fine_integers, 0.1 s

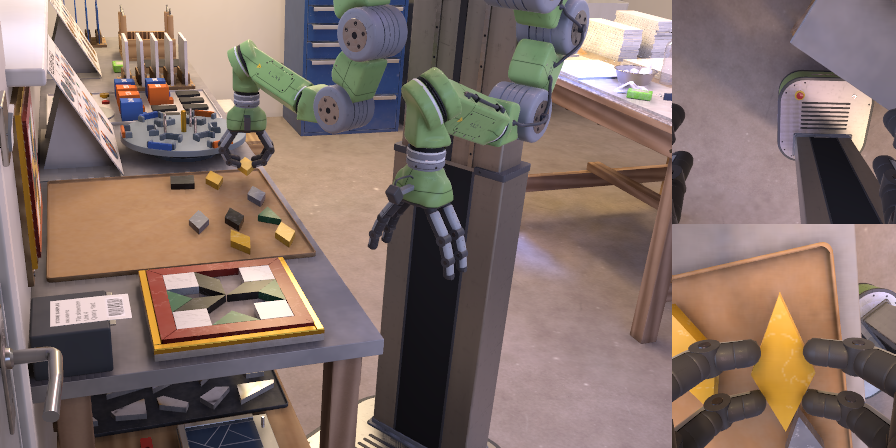R 66 -472 45, 0 0 -100, -75 66 0, 24, tips 19 -21 130, 18 19 131, -18 19 131, -18 -20 131. L 329 205 138, 0 0 -100, 0 -100 0, 126, tips 18 74 147, 18 -74 147, -18 -74 147, -18 74 147. Base. Camera 1304 841 682, -71 -59 -40, -65 76 5
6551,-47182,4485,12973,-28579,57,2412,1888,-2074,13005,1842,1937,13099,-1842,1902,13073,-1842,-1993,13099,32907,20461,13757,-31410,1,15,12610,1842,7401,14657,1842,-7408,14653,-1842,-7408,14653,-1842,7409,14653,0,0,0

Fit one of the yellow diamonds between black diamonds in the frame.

9512,-45945,5490,12844,-28635,35,928,1868,-1423,12701,1842,640,12415,-1842,606,12393,-1842,-600,12408,32913,20480,13752,-31424,1,40,12610,1842,7401,14657,1842,-7409,14653,-1842,-7408,14653,-1842,7409,14653,8,2,1
